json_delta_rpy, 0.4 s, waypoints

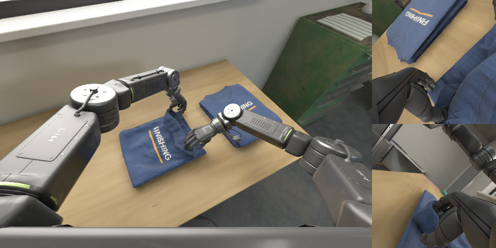R 416 -35 854, -19 42 -89, -37 81 46, 46, tips 12 10 104, 18 69 105, 3 68 105, -10 69 102, -24 71 92. L 604 51 853, -18 39 -91, -38 82 42, 46, tips 13 -10 105, 18 -69 105, 3 -69 106, -11 -69 102, -23 -71 92. Base. Head 0 54. Camera 128 -1 1428, 58 0 -82, 0 -100 0

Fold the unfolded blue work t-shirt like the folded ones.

{"right": {"position": {"x": 0.4, "y": -1.4, "z": 1.0}, "rotation": {"roll": -3.7, "pitch": -1.5, "yaw": 0.1}, "thumb": {"thumb_x": 0.1, "thumb_y": -0.4, "thumb_z": 0.1}, "index": {"index_x": 0.0, "index_y": -0.6, "index_z": 0.0}, "middle": {"middle_x": -0.1, "middle_y": 0.1, "middle_z": -0.1}, "ring": {"ring_x": 0.1, "ring_y": -0.1, "ring_z": -0.1}, "little": {"little_x": -0.4, "little_y": -0.4, "little_z": 0.2}}, "left": {"position": {"x": 0.9, "y": -2.1, "z": 0.6}, "rotation": {"roll": -3.4, "pitch": -1.6, "yaw": 0.0}, "grip": 0.58, "thumb": {"thumb_x": 0.0, "thumb_y": -0.1, "thumb_z": 0.0}, "index": {"index_x": -0.2, "index_y": 0.2, "index_z": 0.0}, "middle": {"middle_x": 0.0, "middle_y": -0.2, "middle_z": 0.0}, "ring": {"ring_x": -0.2, "ring_y": -0.5, "ring_z": 0.1}, "little": {"little_x": 0.1, "little_y": -0.1, "little_z": 0.0}}, "base": {"forward": 0.1, "left": 0.0, "turn_left": 0.0}}
